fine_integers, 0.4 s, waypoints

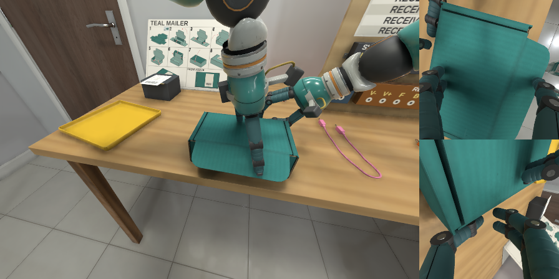R 595 -56 55, 22 70 -68, 1 70 72, 13, tips 0 -17 147, 12 14 147, -12 13 147. L 464 -12 73, 19 -20 -96, -96 -22 -14, 126, tips 0 76 145, 12 -74 146, -12 -74 147. Base. Head 12 38. Camera 192 18 271, 77 16 -62, 21 -98 0
59539,-5606,5489,1433,27019,11428,1296,0,-1686,14670,1152,1350,14660,-1152,1290,14655,46380,-1193,7328,23852,-19367,4303,12610,0,7562,14516,1152,-7429,14649,-1152,-7390,14699,0,0,0,2080,6657

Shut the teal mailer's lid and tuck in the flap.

58584,-5197,4659,1456,26996,11415,1084,0,-1424,14541,1152,1321,14676,-1152,1324,14667,45848,-1291,5380,24661,-20604,6816,12043,0,7440,14627,1152,-7422,14655,-1152,-7391,14647,-5,-7,1,2053,6666
